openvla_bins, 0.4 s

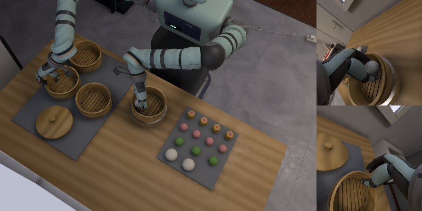R -444 -99 1130, -6 44 90, -96 20 -17, 28, tips 13 19 104, 18 59 105, 4 60 105. L -77 -13 1149, -6 44 90, -36 -85 39, 35, tips 13 -15 104, 17 -63 105, 3 -63 105. Base. Camera 1916, 7 -44 -89

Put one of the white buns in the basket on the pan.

129 129 128 128 128 128 89 128 128 128 128 128 128 128 128 128 129 129 128 128 128 128 64 128 128 128 128 128 128 128 128 128 128 128 128
